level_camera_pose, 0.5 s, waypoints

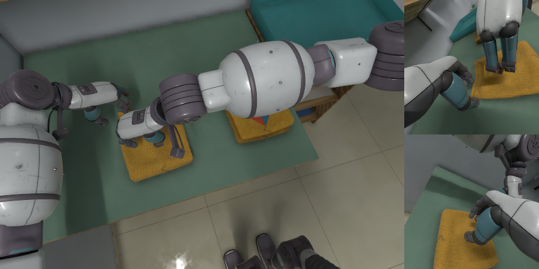R -148 625 232, 0 100 2, -100 -1 9, 43, tips 21 26 153, 30 90 155, 6 90 155. L -254 643 327, 0 100 3, -74 2 -67, 46, tips 21 -25 153, 30 -91 155, 6 -92 155. Base. Camera 721, 2 93 38, 100 -2 0
R463656308500600502400499509043t500500500i500500500m500500500 L436661332500600503426502433046t500500500i500500500m500500500 B500500500

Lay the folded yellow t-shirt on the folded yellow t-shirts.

R453664291509600502403510479044 L439665331508600504410509457046i500501500m500501500
